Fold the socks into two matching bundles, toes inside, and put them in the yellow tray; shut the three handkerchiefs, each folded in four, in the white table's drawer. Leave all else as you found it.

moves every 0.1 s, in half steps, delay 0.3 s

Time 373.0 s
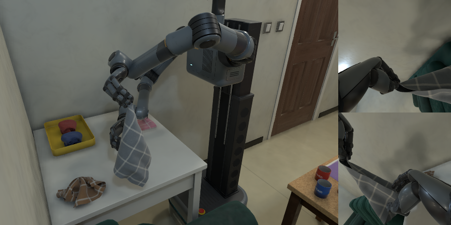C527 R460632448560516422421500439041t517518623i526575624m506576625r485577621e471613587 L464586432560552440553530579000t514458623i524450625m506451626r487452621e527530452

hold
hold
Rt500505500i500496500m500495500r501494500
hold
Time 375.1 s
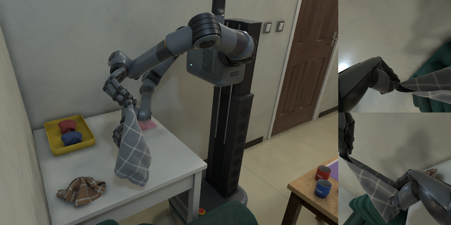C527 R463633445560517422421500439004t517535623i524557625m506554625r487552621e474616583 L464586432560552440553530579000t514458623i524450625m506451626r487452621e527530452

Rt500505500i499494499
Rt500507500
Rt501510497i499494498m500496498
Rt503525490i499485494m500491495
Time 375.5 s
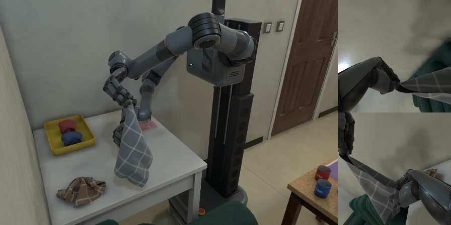C527 R463633445560517422421500439000t517538624i524552625m506550626r487548621e474616583 L464586432560552440553530579000t514458623i524450625m506451626r487452621e527530452

Rt505538480i498476488m500487492
Rt506542477i498475487m500487492
hold
hold
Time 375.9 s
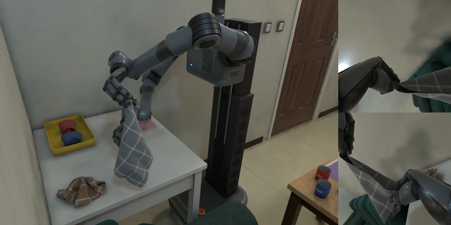C527 R463633445560517422421500439000t516539625i524551625m506549626r487548621e474616583 L464586432560552440553530579000t514458623i524450625m506451626r487452621e527530452

hold
hold
hold
hold
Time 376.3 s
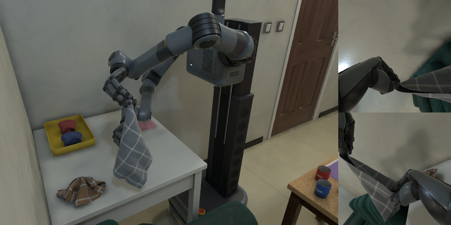C527 R463633445560517422421500439000t515541624i524549625m506549625r487548621e474616583 L464586432560552440553530579000t514458623i524450625m506451626r487452621e527530452

hold
hold
hold
hold
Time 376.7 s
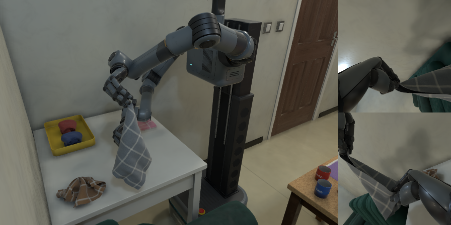C527 R463633445560517422421500439000t515541624i524549625m506549625r487548621e474616583 L464586432560552440553530579000t514458623i524450625m506451626r487452621e527530452

hold
hold
hold
hold
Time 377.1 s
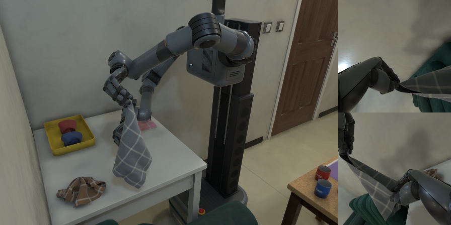C527 R463633445560517422421500439000t515541624i524549625m506549625r487548621e474616583 L464586432560552440553530579000t514458623i524450625m506451626r487452621e527530452

hold
hold
hold
hold
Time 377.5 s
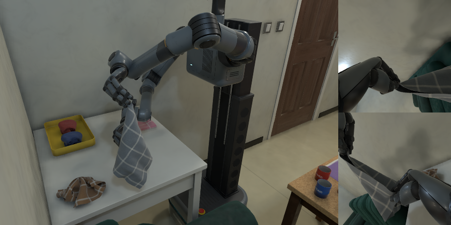C527 R463633445560517422421500439000t515541624i524549625m506549625r487548621e474616583 L464586432560552440553530579000t514458623i524450625m506451626r487452621e527530452

hold
hold
hold
R496496507504502505500 L503500495504502505500e509490496
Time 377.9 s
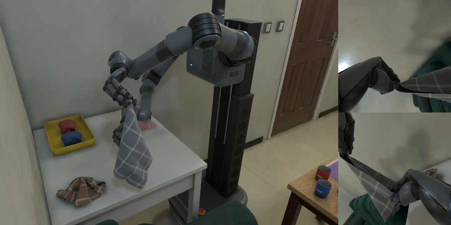C527 R463633445560517422421500439000t515541624i524549625m506549625r487548621e474616583 L464586432560552440553530579000t514458623i524450625m506451626r487452621e527530452

R492492514510502511500 L507500493508504510500e520480491
R490486520513502517500t508539478m500486492 L512498488511506516500e532472487
R490476524515502521500 L515500483513508520500e545476476
R485478528519504523500t508537479 L516504482515510521500e552486469
R483478527519504526500 L515504483517510522500
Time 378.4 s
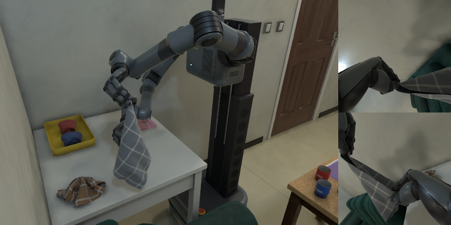C527 R462632447558524422420499440000t514542623i524549624m506551626r487548621e474615586 L465586431556557440554529579000t514458623i524450625m506451626r487452621e531526450

R484476526519504526500 L514506485517510522500
R485472524519504523500 L514508485517510522500
R486472522519504523500e469470516 L514510485516508524500
R487472520520504524500 L513512487514508523500
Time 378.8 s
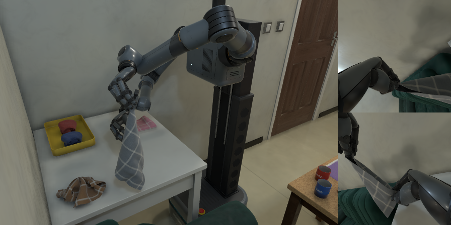C527 R459628452551542425419493441000t514543623i524550625m506552627r487548621e471614591 L467587428544571444554529579000t514458623i524450625m506450626r487452621e540524445

R487470520519504523500 L512514488515510521500
R488470519519502523500 L514514490517510522500
R489468517520502524500 L514516490517510522500
R492466516520504524500 L512518491514510523500
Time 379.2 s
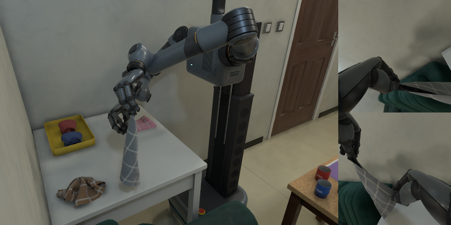C527 R455622458537563432419486443000t514543623i524550625m506552627r487548621e464607595 L470590425524584452555529578000t514458623i524450625m506450626r487452621e555526437

R493466515519504523500 L511520493516510524500
R491466511519504523500 L510520495517510522500
R492466509520504524500 L508520498515510521500
R495466509520502524500 L506522499516510524500
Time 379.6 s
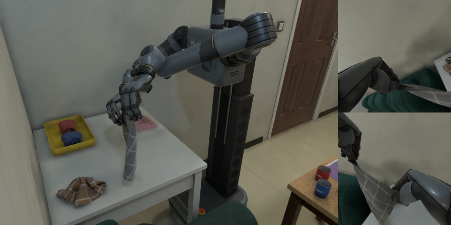C527 R452616462525576440420481443000t514544623i524550625m506552627r487548621e459601594 L472594423508591460556529578000t514458623i524450625m506450626r487452621e565528434

R495464509520504524500e478454479 L506524499516510524500
R496466507519504523500 L507522500515508521500
R498472503516502519500 L506518501513508517500
R497480501510502514500 L503514502509506512500
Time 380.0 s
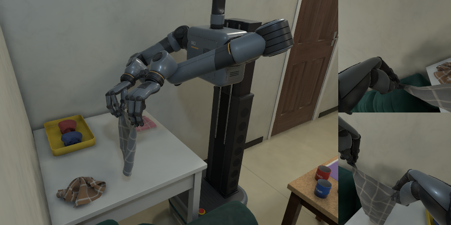C527 R450609465508587451423475442000t514544623i524550625m506552627r487548621e455593591 L473599423490595472557529577000t514458623i524451625m506450626r487452621e576532432

R497488501506502506500 L502508501506502506500
R499496502
hold
hold
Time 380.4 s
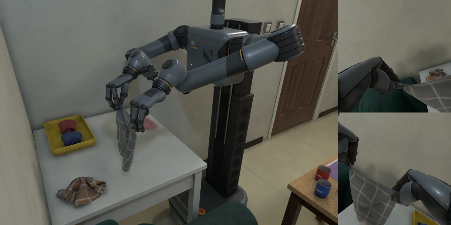C527 R448603466493592462426470440000t514544623i524550625m506552627r487548621e452585586 L474603424475595482557529577000t514458623i524451624m506450626r487452621e584536431

hold
hold
hold
hold
